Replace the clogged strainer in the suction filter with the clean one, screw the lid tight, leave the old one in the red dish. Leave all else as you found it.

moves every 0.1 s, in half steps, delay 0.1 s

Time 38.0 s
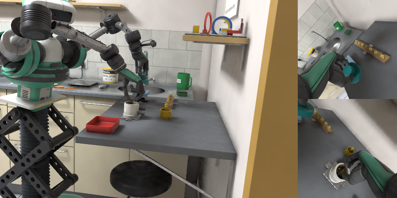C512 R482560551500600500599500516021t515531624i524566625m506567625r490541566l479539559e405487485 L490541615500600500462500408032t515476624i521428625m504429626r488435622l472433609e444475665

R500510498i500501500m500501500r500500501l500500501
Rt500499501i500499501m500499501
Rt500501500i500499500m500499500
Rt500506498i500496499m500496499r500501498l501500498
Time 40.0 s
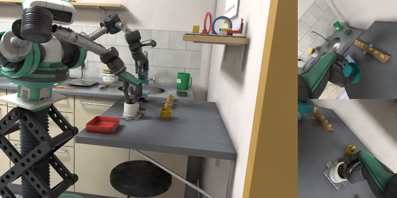C512 R482563551500600500599500516006t515534624i524558625m506553624r490540562l479539557e406489484 L490541615500600500462500408032t515476624i521428625m504429626r488435622l472433609e444476666

Rt501506498i499495499r500500497l500500498
Rm500498499l500500498
R498494500t501507498r500501497l500500498
R498488500m500497499l500501498
R500474500i499495498r500501498l500501498
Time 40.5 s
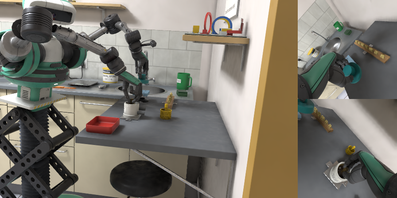C512 R482563551500600500599500516006t515534624i523557625m506552624r490540559l479540553e405489484 L490541615500600500462500408032t515476624i521428625m504429626r488435622l472433609e444476666

R500462500t501508498r499501498
R500446500l500501499
R498438500
R497434494t501506499m500499500r500501499
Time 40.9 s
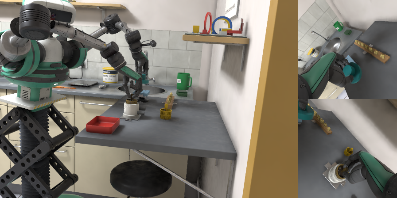C512 R482556551500600500599500516005t515534624i523557625m506552624r490542557l478541552e404486484 L490541615500600500462500408032t515476624i521428625m504429626r488435622l472433609e444476666

R492442487
R479458462m500498499r500501500
R464482432e444518448
R453498405
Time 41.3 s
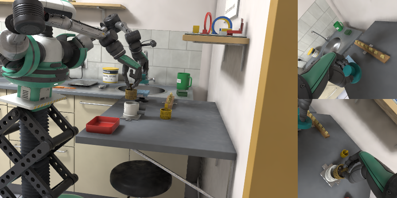C512 R481545548500600500599500516006t515534624i523557625m506552625r490543556l478542551e398483482 L490541615500600500462500408032t515476624i521428625m504429626r488435622l472433609e444476666

R447508395500502500500
R447514395500510500500t502508497
R448530401498522502500t502509497i499494498
R451540405498532502500t502510497m500497499
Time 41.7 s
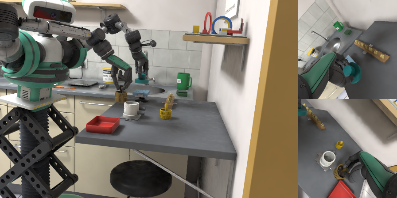C512 R470546528501600501599499513005t515534624i523557625m506552624r490543556l478542551e381490469 L490541614500600500462500408032t515476624i521428625m504429626r488435622l472433609e444476666

R453544409498536502500e430552468
R460538420500534500500i499493498
R469530439500526500500t501510497m499496498
R481518462498516500500
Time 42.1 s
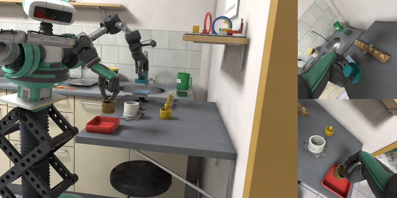C512 R461554511500600501600500491005t516535624i524557625m507552625r490543556l478542551e367500463 L490541615500600500462500408032t515476624i521428625m504429626r488435622l472433609e444476666

R492508483t501508498i498494498m500498499
R497502494i498493497
Rm500501500
hold
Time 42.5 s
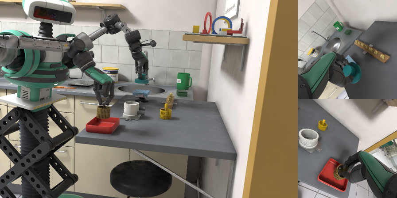C512 R458557506500600500599500484003t515535624i524558626m506550624r490543556l478542551e363503462 L490541615500600500462500408032t515476624i521428625m504429626r488435622l472433609e444476666

hold
R496512502
R495526505
R494536503
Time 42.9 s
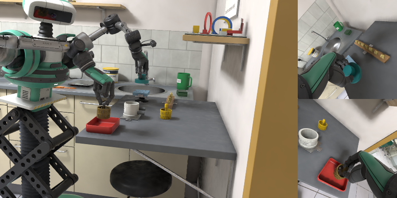C512 R458557506500600500599500484003t515536624i524558625m506550623r490543556l478542551e362503462 L490541615500600500462500408032t515476624i521428625m504429626r488435622l472433609e444476666

R498536500
R500534500t502508497i498491497
R500528502
R500518500t502509497m500499500
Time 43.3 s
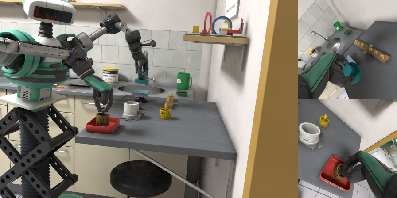C512 R457564506500600500599500484003t515536624i524558625m506550623r490543556l478542551e363504461 L490541615500600500462500408032t515476624i521428625m504429626r488435622l472433609e444476666

Rt502507498i499493497
Rt501502499i500498499m500500501
Rt500499500i500501500m500501500
Rt500499500i500502500m500502500
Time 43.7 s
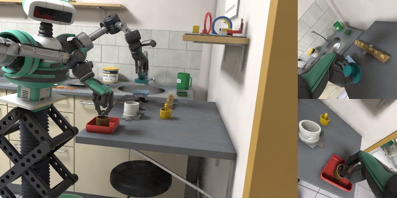C512 R457567506500600500599500484003t515535624i524558625m506550624r490543556l478542551e363505461 L490541615500600500462500408032t515476624i521428625m504429626r488435622l472433609e444476666

Rt500499500i499502500m500503500
Rt500498500i500503500m500504500
Rt500494500i500506500m500509500r500499501l500499501
Rt500493500i500507500m500514501r500498504l500499504
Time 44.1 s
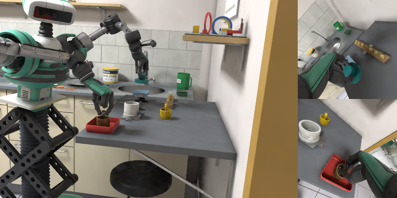C512 R457567506500600500599500484008t515534624i524561625m506552624r490543556l478542551e363505461 L490541615500600500462500408032t515476624i521428625m504429626r488435622l472433609e444476666

Rt500496501i500504500r500499504l500499503 Lt502474492i500516496m500510497
Rt500498501r500497504l501499506
Rm501502501r500499505l501499504
Rl501499504
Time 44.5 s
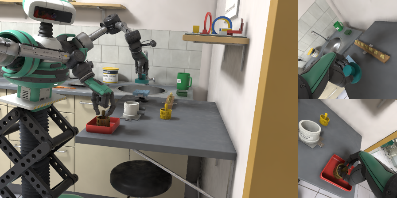C512 R457567506500600500599500484023t515528624i524566625m506566624r490541561l478540555e363505461 L490541615500600500462500408032t515476624i521428625m504429626r488435622l472433609e444476666

Rr500501503
Rr500500502
Rr500500502l500500501
Lt502475492
R500492500t500498500i499502500m500502500
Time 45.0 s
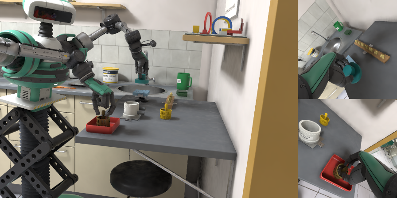C512 R457567506500600500599500484024t515527625i524566625m507566625r490540566l479539559e363505461 L490541615500600500462500408032t515476624i522428625m504429626r488435622l472433609e444476666

R498476500
R498454500i500502500
R498436500
R500424500
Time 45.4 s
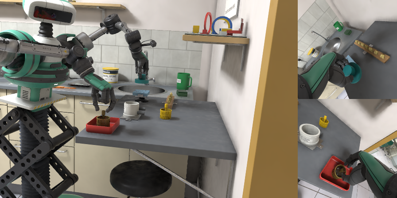C512 R457561506500600500599500484027t515526625i524568625m507568625r490540566l478539560e363504461 L490541615500600500462500408032t515476624i522428625m504429626r488435622l472433609e444476666

R500422500
R500432500e498488502
R498446500
R498466500
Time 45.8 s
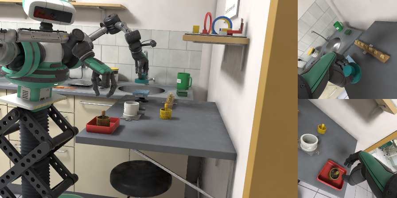C512 R457546506500600500599500484028t515525625i524568625m507568625r490540566l478539560e361500462 L490541615500600500462500408032t515476624i522428625m504429626r488435622l472433609e444476666

R500482500
hold
hold
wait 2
R500500496500502500500
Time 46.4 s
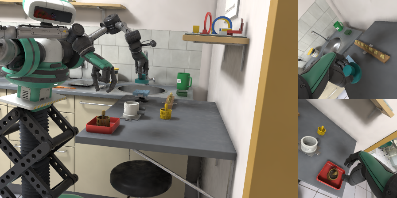C512 R457543506500600500599500484028t515525625i524568625m507568625r490540566l478539560e362499462 L490541615500600500462500408032t515476624i522428625m504429626r488435622l472433609e444476666

R499498490502504500500
R500498482502506498500
R499496476502506498500e486502500
R498496470502508498500e484502500
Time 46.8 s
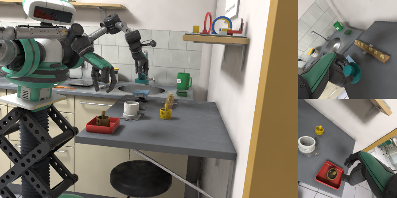C512 R457543504501600501598499481028t515525625i524568625m507568625r490540566l478539560e360500462 L490541615500600500462500408032t515476624i522428625m504429626r488435622l472433609e444476666

R498494464504510498500e478506499
R497496458504512498500e473510497
R497496454505514495500e474512499
R496498452507514495500e470518498
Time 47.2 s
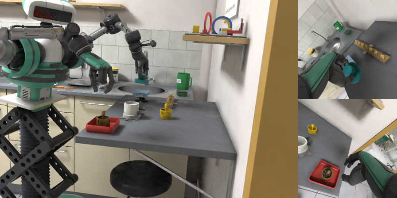C512 R457542496503600503597498474028t515525625i524568625m507568625r490540566l478539560e356501462 L490541615500600500462500408032t515476624i522428625m504429626r488435622l472433609e444476666

R496498450509514495500e470522498
R494502450511514495500e472528499
R496504452511514495500e474530499
R497508458513512494500e478534501 Lt503475492
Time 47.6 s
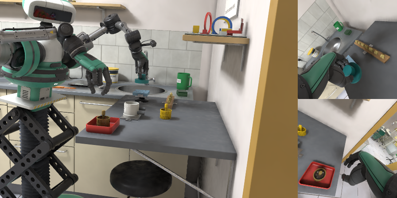C512 R456542487507599510593497465028t515525625i524568625m507568625r490540566l478539560e350506461 L490541615500600500462500408032t515476624i522428625m504429626r488435622l472433609e444475666

R502508464515512492500e482542500
R504512469517510492500
R510518479519508492500e492548499
R515520488519504494500e502550500 Le500502502
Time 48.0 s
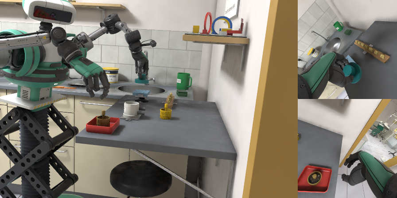C512 R456545480513597520590496457028t515525625i524568625m507568625r490540566l478539560e346514461 L490541615500600500462500408032t516476624i522428625m504429626r488435622l472433609e444476666

R522520501519500494500e514556500
R532516516519496492500e526558501
R538520532519494492500e530552500
R541516541517492492500e538544502
